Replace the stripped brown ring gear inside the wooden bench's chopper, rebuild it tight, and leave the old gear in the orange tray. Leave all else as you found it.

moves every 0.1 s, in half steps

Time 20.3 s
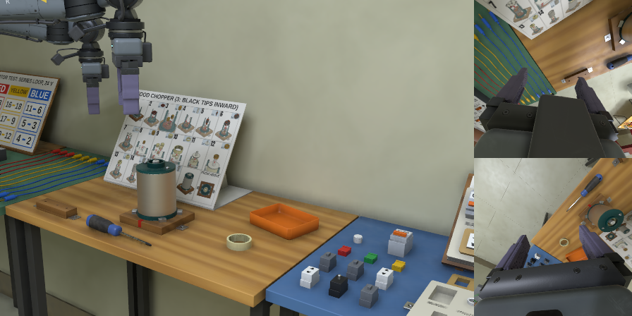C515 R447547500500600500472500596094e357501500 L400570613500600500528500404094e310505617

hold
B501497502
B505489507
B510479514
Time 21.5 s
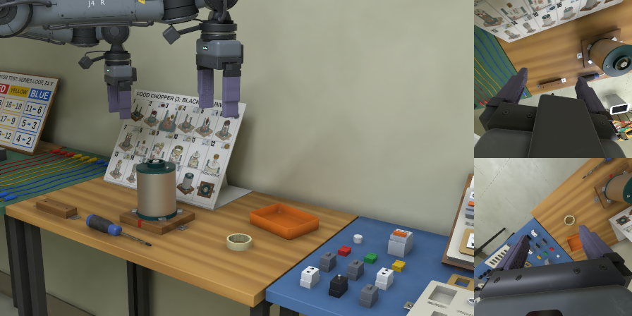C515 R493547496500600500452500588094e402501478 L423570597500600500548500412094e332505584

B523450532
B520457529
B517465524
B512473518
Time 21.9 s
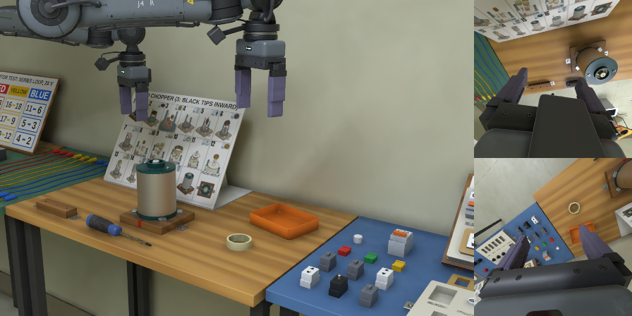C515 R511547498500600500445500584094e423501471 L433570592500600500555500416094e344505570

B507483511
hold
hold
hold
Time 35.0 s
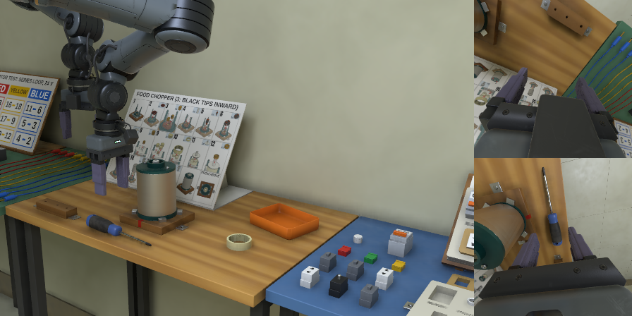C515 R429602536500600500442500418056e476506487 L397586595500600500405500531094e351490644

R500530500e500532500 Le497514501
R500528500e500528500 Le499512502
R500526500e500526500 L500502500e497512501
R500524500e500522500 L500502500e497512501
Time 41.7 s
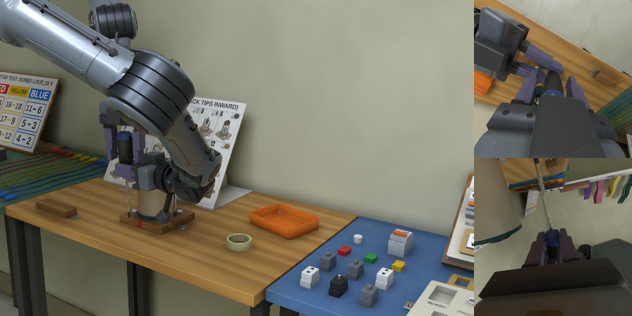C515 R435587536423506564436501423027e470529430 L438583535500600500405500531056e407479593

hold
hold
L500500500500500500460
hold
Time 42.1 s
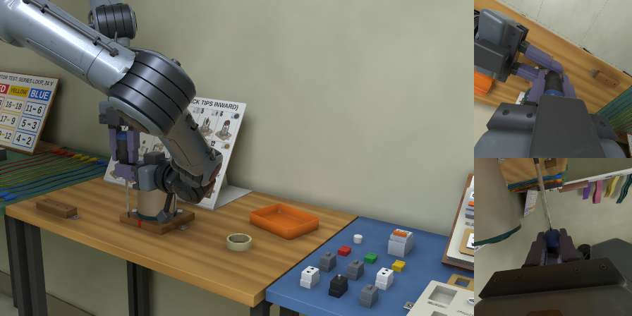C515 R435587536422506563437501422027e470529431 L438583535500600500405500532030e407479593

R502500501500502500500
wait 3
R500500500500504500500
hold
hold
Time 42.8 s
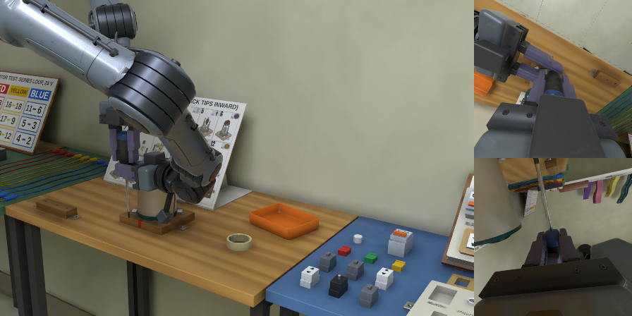C515 R435587536423506563437500423027e470529431 L438583535500600500406500533030e407479593

R502500501500500500529
hold
hold
R500500500
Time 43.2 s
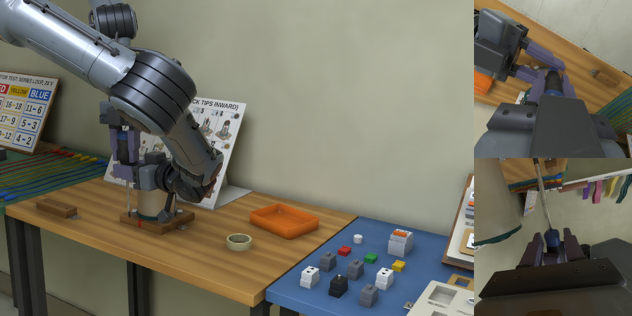C515 R436587536422506563437500422047e470529431 L438583535500600500405500531030e407479593

hold
hold
R511498490
R531498474
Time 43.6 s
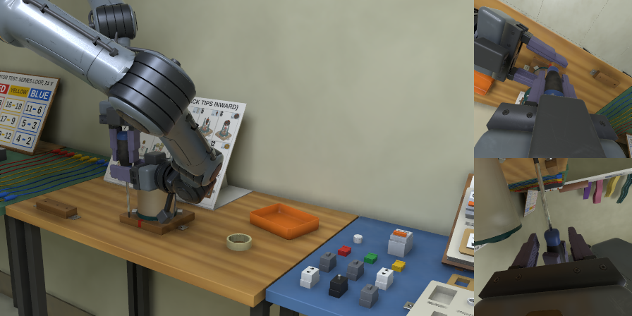C515 R436587535423506563437500422056e470529430 L438583535500600500405500531030e407479593

R553494458494500494506 L501484498500528500500
R568484446486500484500 L501460498500574500500e491448492
R565474447478498472500 L503446499500604500500e486430489
R550470456468496458500 L500446500500614500500e483432489
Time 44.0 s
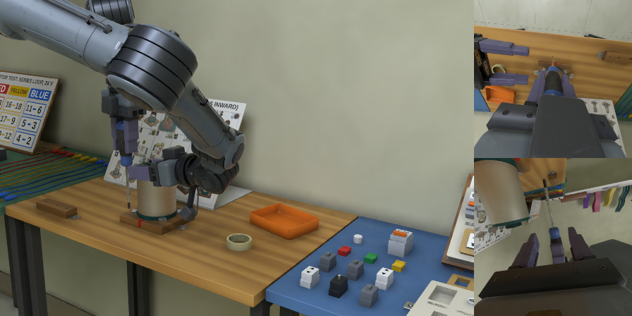C515 R449584524424522562437500422056e471518424 L438576535500600500431500572030e406470591

R537466464462496452500 L501442503500614500500e479432489
R536464466460496448500 L502434504500614500500e473428487
R536464466460494448500 L507428507500614500500e467426488
R536462466460494448500 L511428512500614500500e465430487
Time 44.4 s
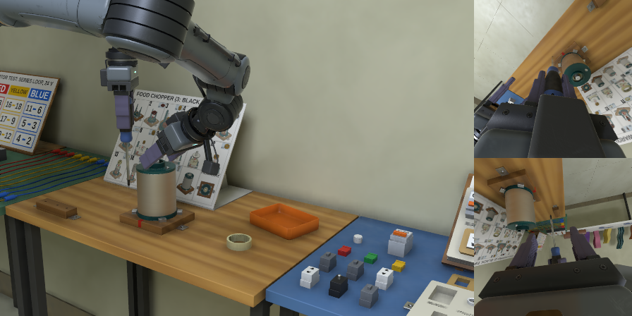C515 R458576516439564547439501421062e472502418 L439561536501600500511500599030e400454589

R538460467461496446500 L524440522499614502500e468440487
R539460465461496446500 L541462536499614502500e476456482
R540458466460496448500e521450537 L551478547500614500500
R540456466461496446500e521432549 L553488551501614498500
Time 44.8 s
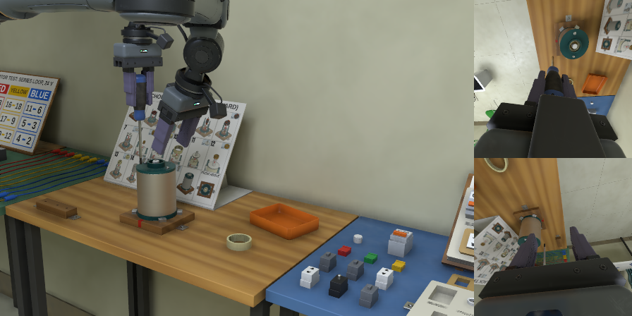C515 R466567509471593522441500419062e474492422 L446552543499600500583501555030e394444585

R537458469465494451500e517424551 L553496548501614498500
R531464474473496461500e510434547 L547506542500614500500
R521476482481498474500e506454535 L536514533500614500500e509504482
R509490494 L522522521498612499500e513516499
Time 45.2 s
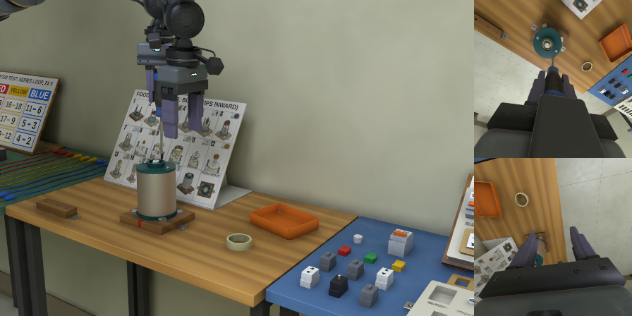C515 R473560503499600501444501417062e476478431 L457553552499600500596501471030e395442579

L511524512498588499500e511516502
L504512505500544500500e506508499
R500500500 Le503502499
hold
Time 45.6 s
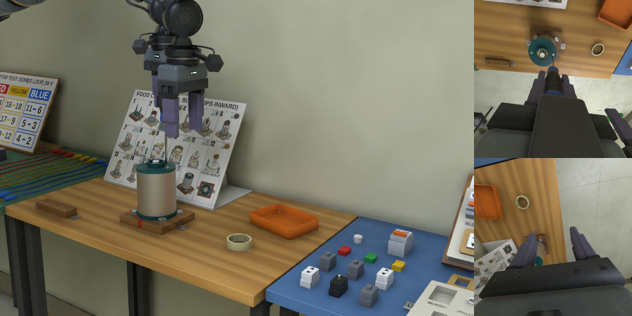C515 R473559503500600500444500417062e476478431 L458556554499600500576500435030e396444579

hold
hold
L500502500501500498500
L502506501e504508509
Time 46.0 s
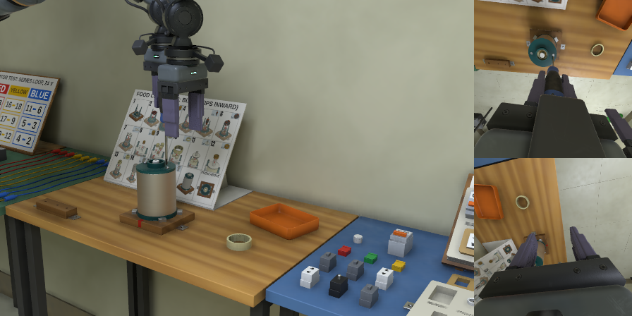C515 R473560503500600500444500417062e477478432 L458556554500600500576500435030e396444579

L502512501501502498500e506514516
L502514501501492498500e507516514
L500510500500450500500e511530531
L500506500500406500500e513542544
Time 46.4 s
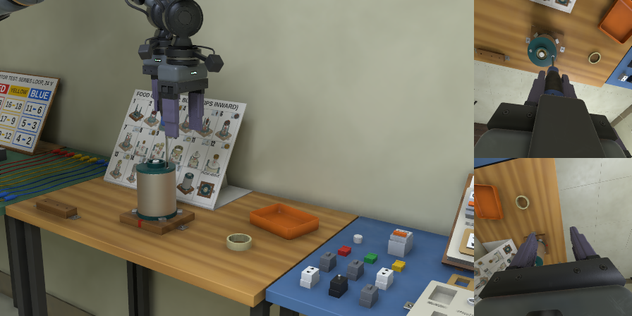C515 R473560503500600500444500417062e477478432 L458558554500600501590500457030e398449583

L499504502498388499500
L499504502498384499500
L500504500500384500500
L500504500500384500500
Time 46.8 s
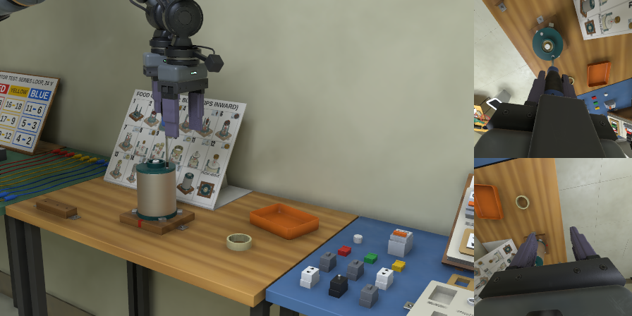C515 R473560503500600500444500417062e477478432 L458558554500600501591500542030e400457590

L500504500500382500500
L500504500498382499500e504528519
L500504500498384499500
L500504500501384498500
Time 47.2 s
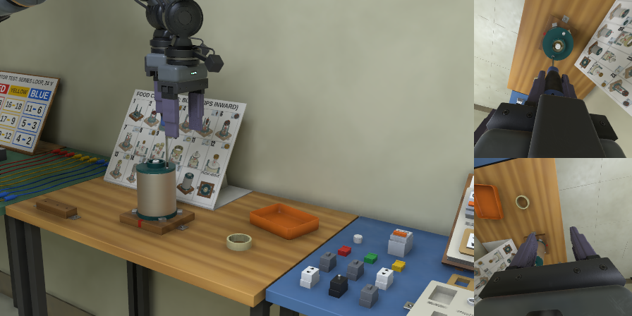C515 R473560503500600500444500417062e476478431 L458558554499600500524500597030e402463594

L500504500500384500500e504522512
L500504500500384500500e501508506
L500504500500384500500e501504503
L500504500501384498500e499498502
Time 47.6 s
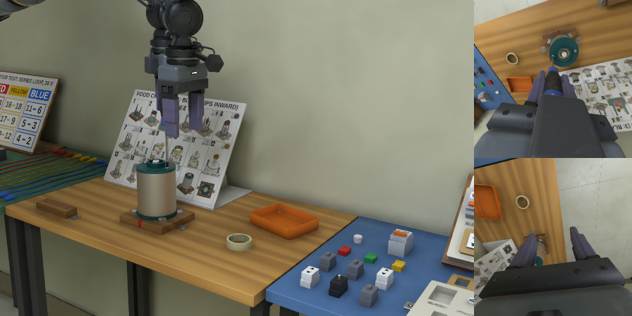C515 R473560503500600500444500417062e477478432 L458558554499600499440500580030e402466596

L500504500501384498500e501504503
L500504500500384500500e499500502
L500504500500384500500
L500504500500384500500e501506503
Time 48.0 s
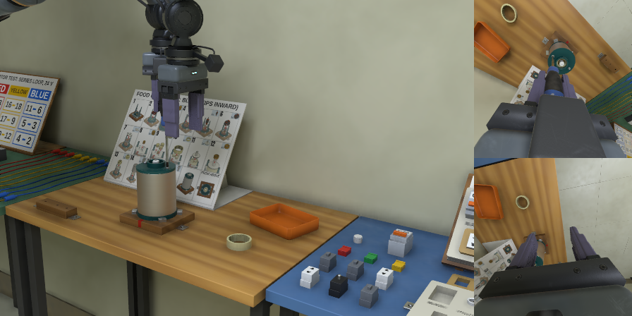C515 R473560503500600500444500417062e477478432 L458558554500600499400500503030e402467597

L500504500500382500500e500500500
L500504500500384500500e502504501
L501504498502384501500e501500498
L500504500500384500500e502504501
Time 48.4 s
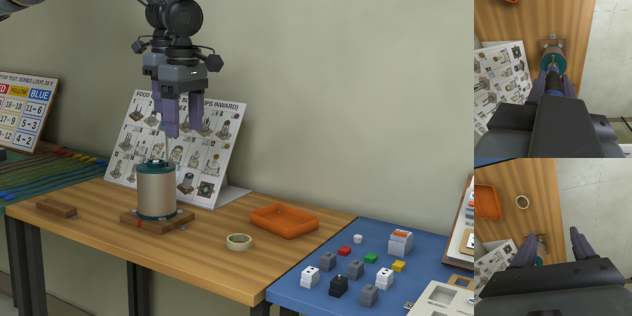C515 R473559503500600500444500417062e476478431 L458558554500600499435499424030e402467597

L498504499500384500500e499500502
L500504500500392500500
L500504500500432500500
hold
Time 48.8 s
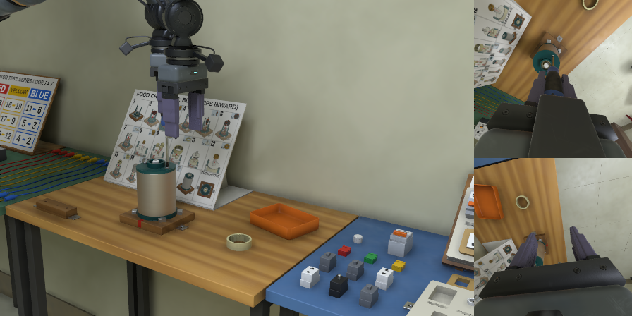C515 R473560503500600500444500417062e476478431 L458558554501600499492500400030e402468598

hold
hold
L498496499500524500500e496484495
L498490499501548498500
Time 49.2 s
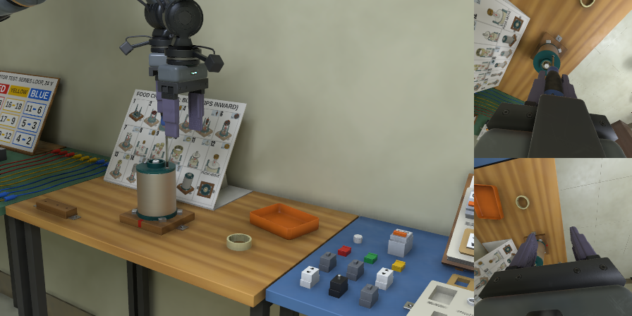C515 R473560503500600500444500417062e476478431 L458558554501600499480499402030e402467598

L499490497500568500500
L500496500500582500500
L502498501500586500500e496474488
L500500500500586500500
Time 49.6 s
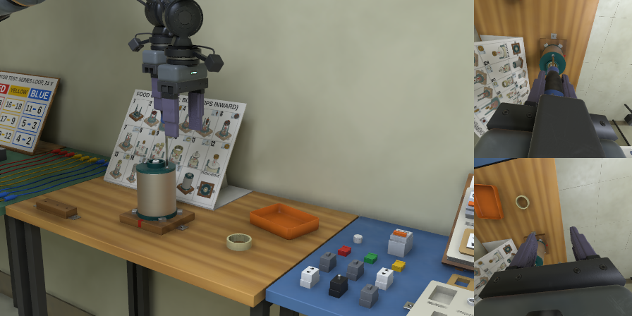C515 R473559503500600500444500417062e476478431 L458557554500600499427499432030e401462596

L501500498500586500500
L500500500500586500500e495474482
L499498502500588500500
L500500500501586498500
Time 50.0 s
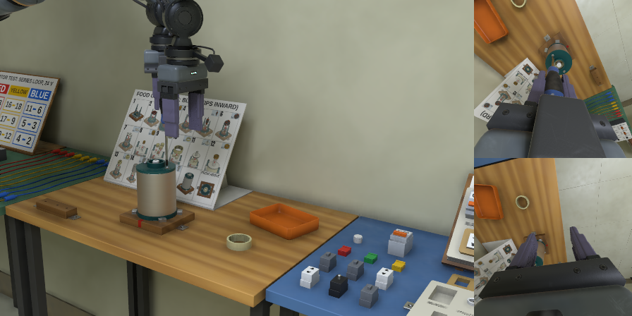C515 R473560503500600500444500417062e477478432 L458557554499600499400499492030e400457592

L500506500501576498500
L500512500500554500500
L500508500500486500500e502506501
L500504500500418500500e504520517
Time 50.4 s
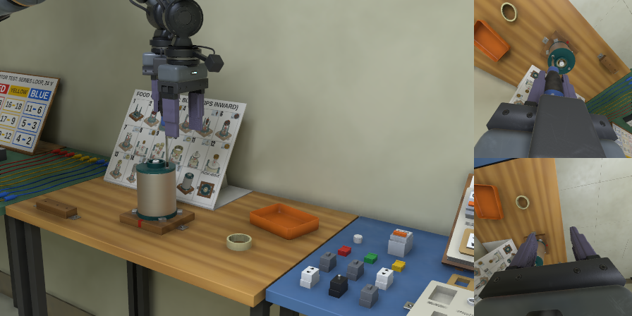C515 R473560503500600500444500417062e476478431 L458558554500600499400500504030e400456590

L500504500500388500500
L500504500498380499500
L500504500498380499500e504532524
L502504501498382499500
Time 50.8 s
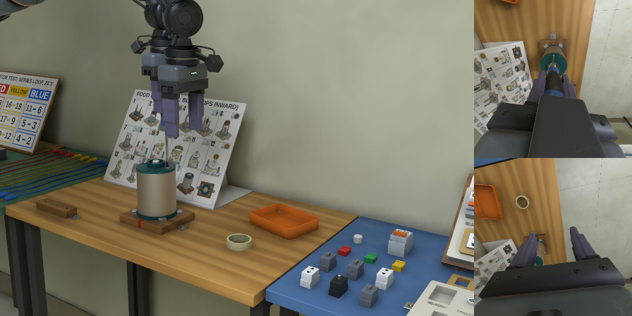C515 R473560503500600500444500417062e477478432 L458558554501600500434500425030e401462595

L502504501498380499500
L502504501498388499500
L502504501498430499500e502516508
L500504500498474499500
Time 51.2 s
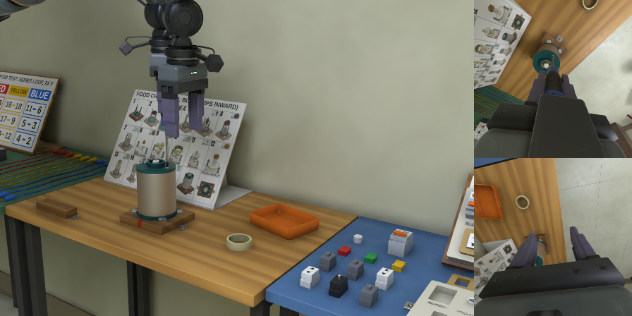C515 R473560503500600500444500417062e476478431 L458558554501600500491500400030e402468598

hold
L500504500
L500502500500502500500
L500496500500522500500
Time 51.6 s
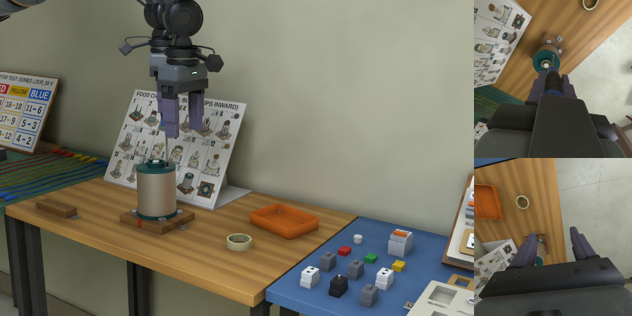C515 R473560503500600500444500417062e476478431 L458558554501600500488500401030e402467598

L500490500500548500500
L500490500500578500500
L500496500500602500500
L500498500500614500500e495468482
